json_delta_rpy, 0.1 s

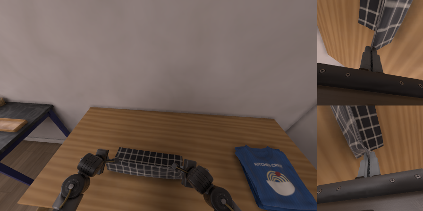R 418 -85 951, 50 20 -84, 87 -9 49, 2. L 420 351 953, 50 17 -85, -86 5 -50, 2. Base. Head 7 41. Camera 132 10 1649, 75 9 -66, 12 -99 0

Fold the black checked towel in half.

{"right": {"position": {"x": 7.2, "y": 0.1, "z": -6.4}, "rotation": {"roll": -0.9, "pitch": 1.8, "yaw": -0.2}, "grip": 0.00}, "left": {"position": {"x": 9.0, "y": 0.5, "z": -6.6}, "rotation": {"roll": -0.4, "pitch": 1.6, "yaw": 0.0}, "grip": 0.00}}
